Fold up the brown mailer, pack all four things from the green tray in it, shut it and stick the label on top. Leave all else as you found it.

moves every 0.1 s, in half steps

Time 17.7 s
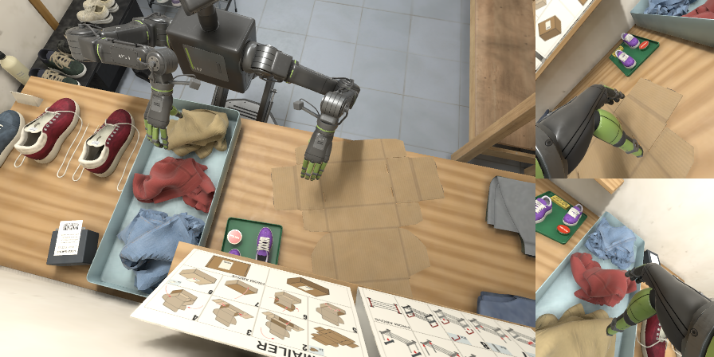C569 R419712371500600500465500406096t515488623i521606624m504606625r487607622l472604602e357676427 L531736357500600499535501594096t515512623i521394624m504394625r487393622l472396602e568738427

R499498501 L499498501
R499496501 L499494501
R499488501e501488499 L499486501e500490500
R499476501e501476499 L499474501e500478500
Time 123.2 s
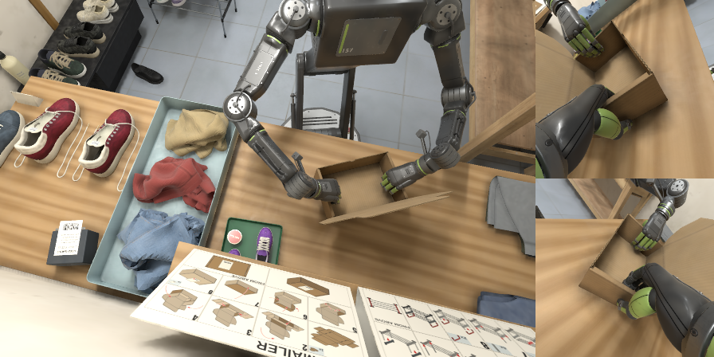C569 R544752333501600501598499520015t515534623i521563624m504565625r488564621l473566609e475696382 L607763348499600500596501528004t515462623i520444624m504443624r488441621l472440609e665729417

R493404507502504496500i500501500l500501500e476458500
R495394507501510492500t500497501i500502501r500501500e468456507
R502394511496526490500t500497501
R512396516495540488500
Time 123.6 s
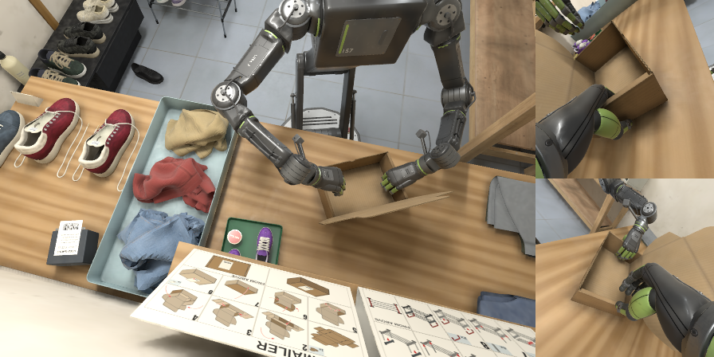C569 R544730334507600498600493506020t515530624i521565625m504565625r488565621l473567609e468687384 L607763348499600500596501528004t515462623i520444624m504443624r488441621l472440609e665729417

R519406518492546488500m500501500
R522418515491550487500
R525420507492554485500t500499500
R526418499492554485500
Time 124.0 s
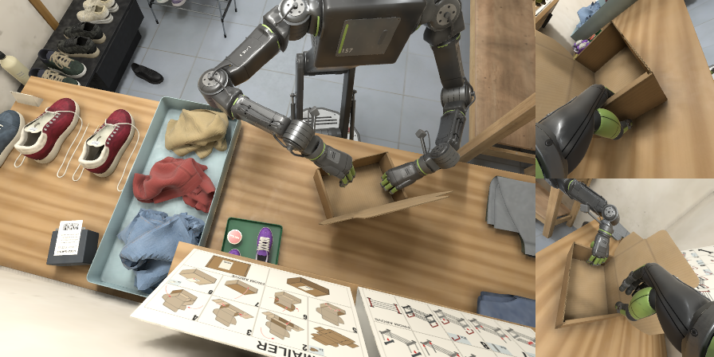C569 R549712335514598487594483470021t515529625i521565625m504566625r488565621l473567609e459680390 L607763348499600500596501528004t515462623i520444624m504443624r488441621l472440609e665729417

R528420489492552485500e493460501
R531424481491552484500e506466489
R533428471491554487500 Le499502501
R535434464491554487500
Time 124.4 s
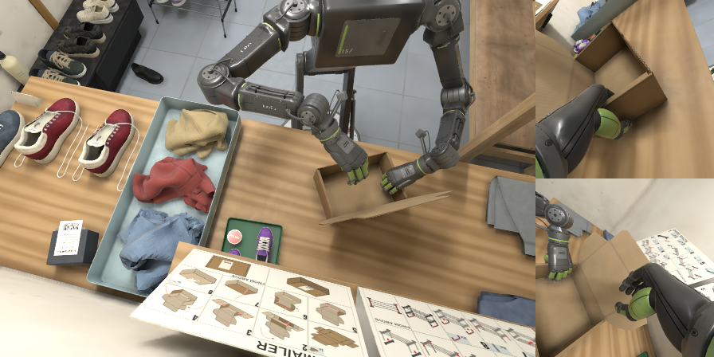C569 R555697331517596476576472442022t515528625i521565625m504566625r488565621l473567609e461673388 L607763348499600500596501528004t515462623i520444624m504442624r488441621l472440609e665729416

R535438455491554487500
R536448447492554485500
R536448438491554484500
R535456434491552487500
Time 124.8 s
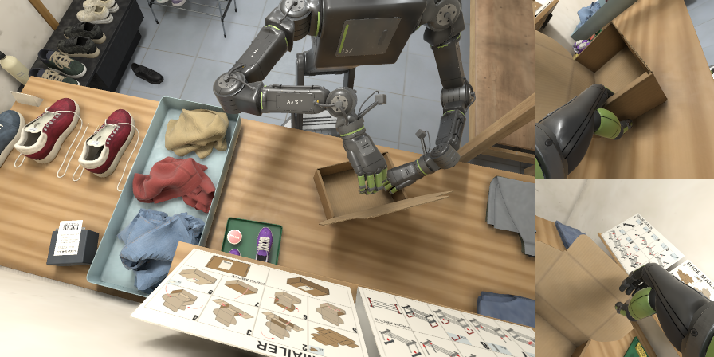C569 R564684317514591462540460418022t515528625i521565625m504566625r488565621l473567609e473669378 L607763348499600500596501528004t515462623i520444624m504442624r488441621l472440609e665729416

R531474435489542488500
R523500445488530489500
R511534461489516494500 Lt503474488m501506497r500502499l501501500
R504556478489506496500
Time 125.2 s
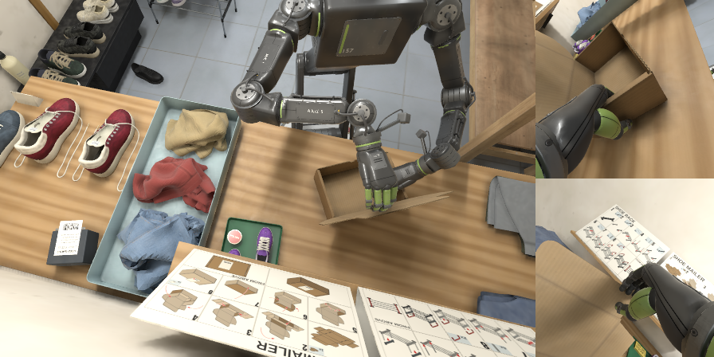C569 R568686306511587453522451415022t515528625i521565625m504566625r488565621l473567609e484671372 L607763348499600500596501528004t515462623i520444624m504443624r488441621l473440609e665729417

R501568483489502496500
R502568485486500496500
R502554487476500494500
R501536492466500492500m500500501
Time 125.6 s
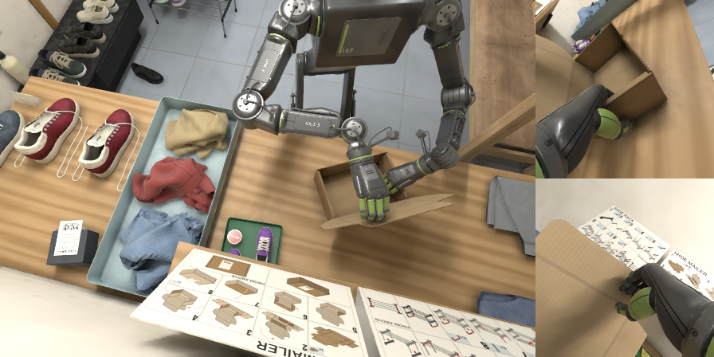C569 R569699302514579440520439424022t515528625i521565625m504566625r488565621l473567609e484683373 L607763348499600500596501528004t515462623i520444624m504443624r488442621l473441609e665729417

R499520499459500490500e489554518
R497512503455500489500e492556521
R497508503454500487500i500501500e496560522
R499508501455500489500e503560521
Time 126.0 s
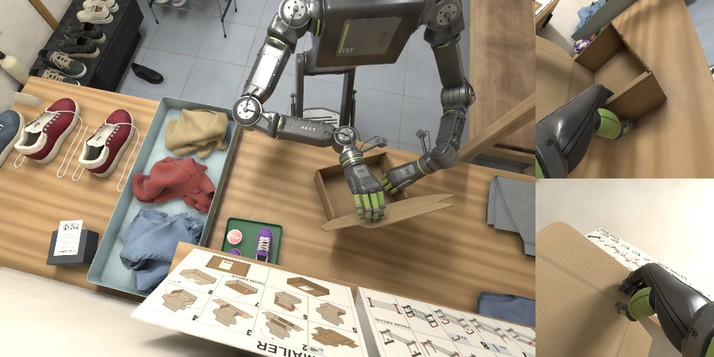C569 R569701301520554419514416447022t515528625i521565625m504566626r488565621l473567609e482695378 L607763348499600500596501528004t515462623i520444624m504443624r488442621l473441609e665729417

R499512499454500490500e510558520
R500514497453500489500e517554519
R499516496454502487500e526548514
R500516494454502487500e534540508
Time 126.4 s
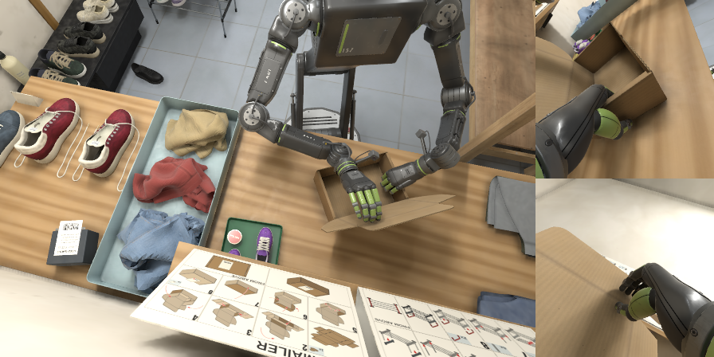C569 R569704300523522405506403478022t515529624i521566625m504566626r488565621l473567609e485707382 L607763348499600500596501528004t515462623i520444624m504443624r488442620l473441609e665729417

R500516494454500490500
R500516494455500489500
R500516494459500490500t500499500
R502512496466500492500
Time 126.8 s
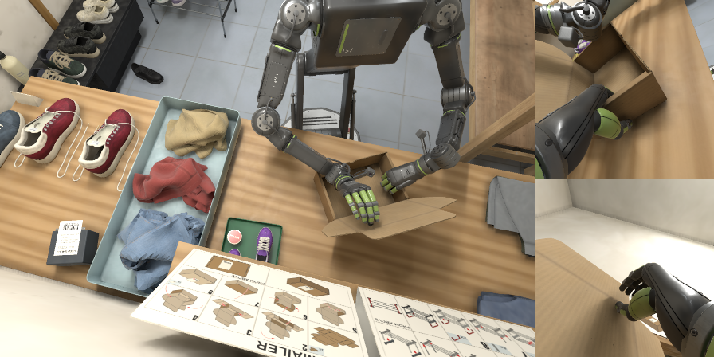C569 R569706299524494403499400506021t515529624i521566625m504566626r488565621l473567609e494713382 L607763348499600500596501528004t515462623i520444624m504443624r488442620l473441609e665729417

R501508499480500496500
hold
hold
Rt501498500
L499498501500500500500
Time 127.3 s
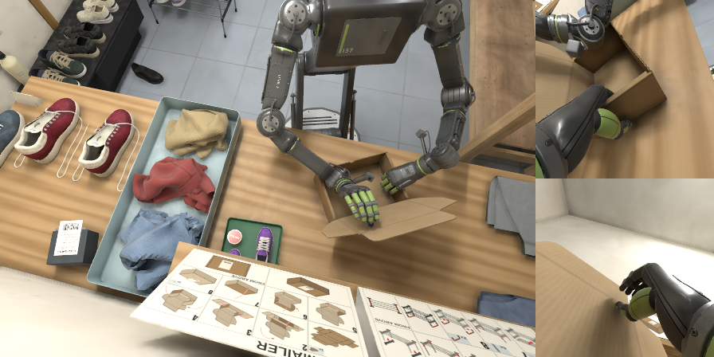C569 R569707299524485404497401515021t515529624i521566625m504566626r488565621l473567609e498714381 L607763348499600500596501528004t515462623i520444624m504443624r488442620l473441609e665729417

Rt501497500
hold
R499496501t500498501 Lr500501500
hold
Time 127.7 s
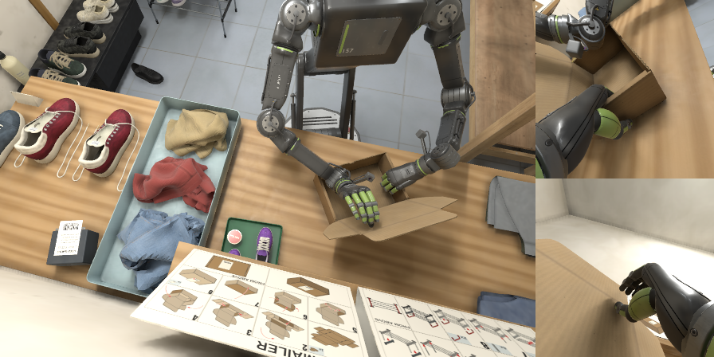C569 R570707299524485404498401515022t516528624i521566625m504566626r488565621l473567609e498714381 L607763347499600500596501529004t516462623i520443624m504443624r488442620l473441609e665729417

R497494503504500499500t499488501i500509500m500509500r500510500l500510500 L500500503t502483493i500509496m500504498
R495486510515500502500t499481500i500514500m500513500r500514500l500512500 L501504504t500496499i500502500m500501500r500500499
R495476515529500506500t499480499m500512499l500511500 L502504506t500502500i500499500m500498500r500498500l500498500
R493466522539500508500t500485499r500506500l500506500 L501502507501502499500t500503500i500496500m500496500r500496500l500496500
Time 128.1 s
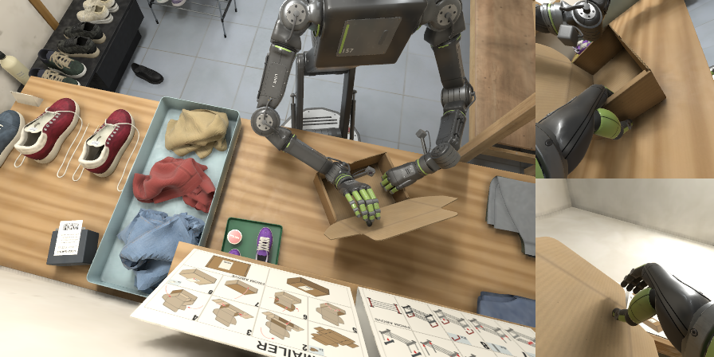C569 R569705300524497403499400503049t515513625i521578625m504577626r488578621l473579609e492713383 L607763348499600499596502529006t516463624i520442625m504442624r488441620l473441609e665729417

R493464525543498510500t500492499m500502500l500503500 L500498506t500508500i500493500m500493500r500493501l500492500
R496464525545498511500t500497499e452468503 L500490503t500521501i500478501m500483501r500484501l500485501
R496466522545498511500t500506500e462458493 L501476501i500475501m500486501
R497470521547498511500t500508501e472452487 L500460500i500486500m500488500r500489500l500488500
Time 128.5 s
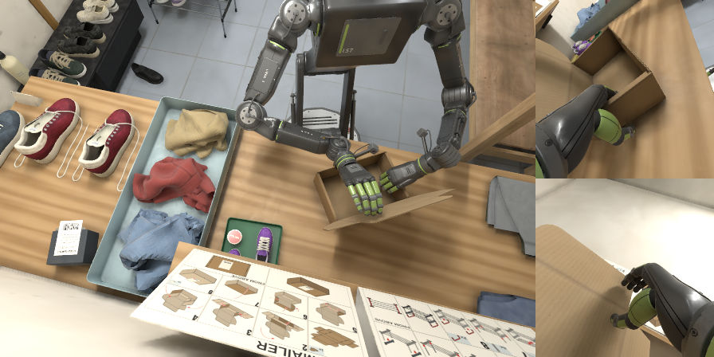C569 R567699305523531408507405470058t515507623i521579625m504579626r488580621l473581609e482707383 L607761348499600500596501528040t516480624i520423625m504427625r488427622l473426610e665728416

R496472522546500513500t500507501e480448483 L499446501i501497500m500494500r500493500l500492499
R495462531543500513500e484440479 L499434501i501503500r500496500
R493448541538498509500t500502500e487436479 L500422503499498501500
R494434553527498506500e488440484 L504406507497494505500i500501500
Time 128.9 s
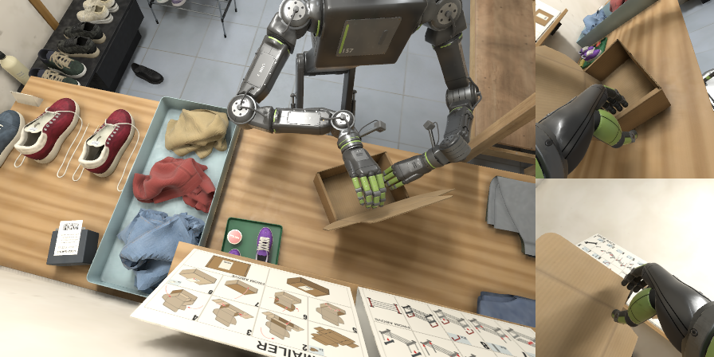C569 R566693310520557421514418444051t515513624i521579625m504579626r488580621l473581609e478694379 L607750348499600500596501528050t515485624i521420625m504421625r487421622l473419609e667725413

R485428559518498505500e485448492 L513396512497492508500
R462446550514496509500e465448509 L529398517495488512500
R437478534515492516500 L547410520495486515500
R417506515514484522500 L565418520492486518500
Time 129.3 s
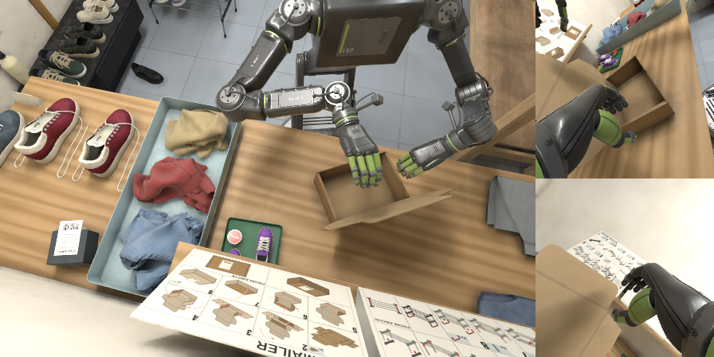C569 R558681321517570431522429434050t515514624i521579625m504579626r488580621l473581609e469683382 L613726351490599496593511536050t515485624i521421625m504421625r488420621l473419609e674720414

R409530500514478525500 L578432519492486518500
R408542493514474525500 L589444520490486519500
R410544492513474523500 L598454520490486519500e537496566
R411544493511476525500 L601464520490486522500
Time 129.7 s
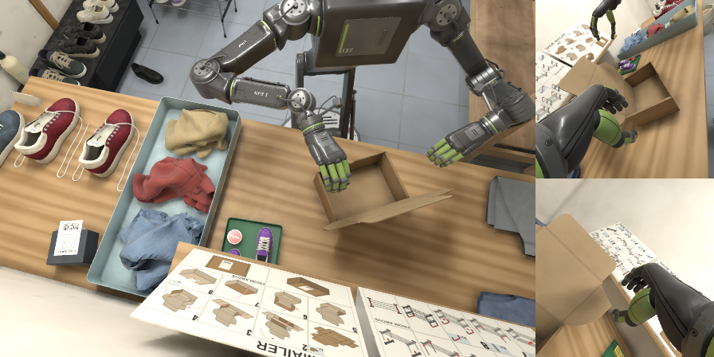C569 R538690321515580441547442433050t515514624i521579625m504579626r488580621l473581609e451678399 L632713355477596486586527544050t515485624i521421625m504421625r488420621l473419609e684717427

R412546495511478525500 L599474519492486521500
R414548496513478523500 L590484517490486516500
R414550493513478523500 L571490514492490512500
R417552494511480522500 L536496508
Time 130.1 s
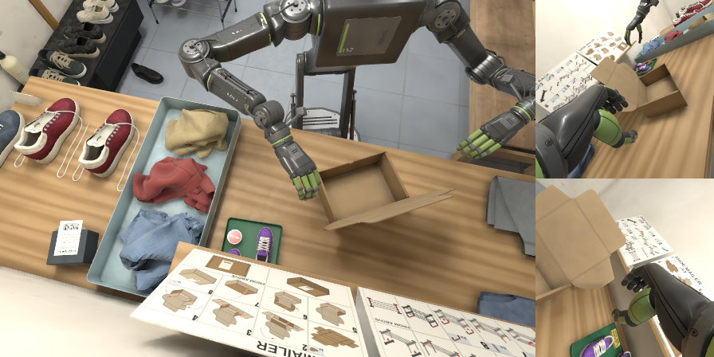C569 R519701320509587451567458438050t515514624i521579625m504579626r488580621l473581609e444673411 L651709358466591477576541550050t515485624i521421625m504421625r488420622l473419609e687718439

R418556495511480522500
R417558494511480522500
R420558494511480522500
R422560497510480523500
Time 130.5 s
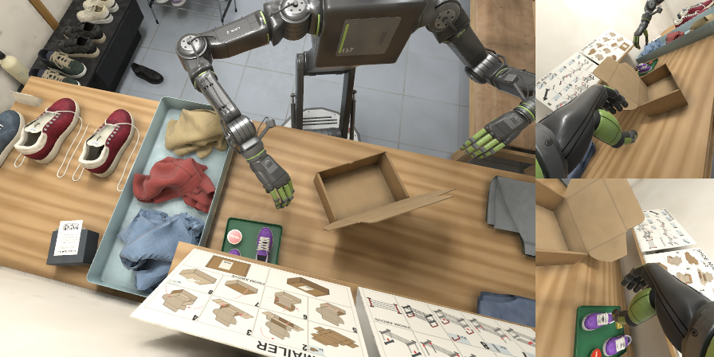C569 R501714318501591460580475446050t515514624i521579625m504579626r488580621l473581609e442673414 L652709358466591477576541550050t515485624i521421625m504421625r488420622l473419609e687718439

R425560497510480523500e502506496
R425562494511480522500e507506486
R430560493510482520500e508508482
R438556493507484517500
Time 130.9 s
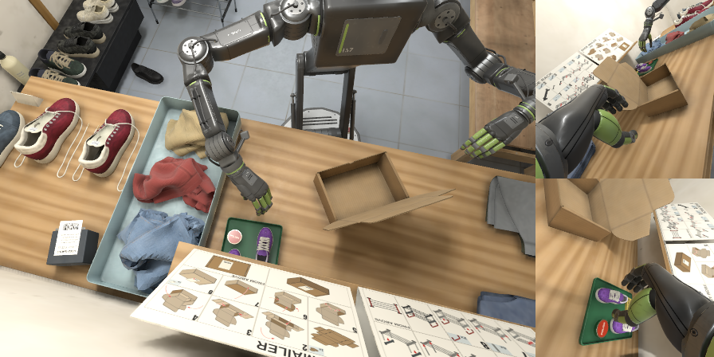C569 R484728317492594467590493457050t515514624i521579625m504579626r488580621l473581609e443675412 L652709358466591477576541550050t515485624i521421625m504421625r488420621l473419609e687718439

R452544494505488514500
R476522500
R494504502
hold
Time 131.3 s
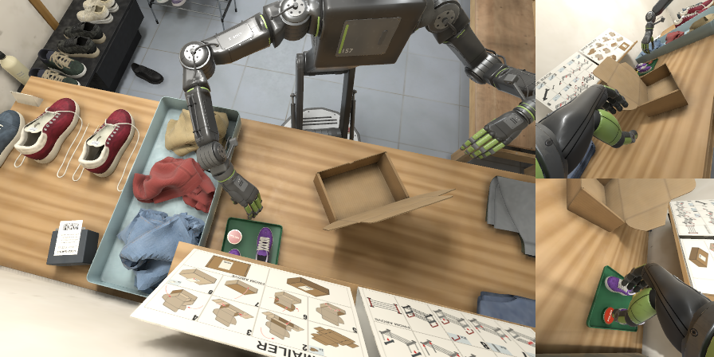C569 R477735316488594469592500462050t515514624i521579625m504579626r488580621l473581609e444676411 L652709358466591477576541550050t515485624i521421625m504421625r488420621l473419609e687718439

hold
hold
hold
L501498501
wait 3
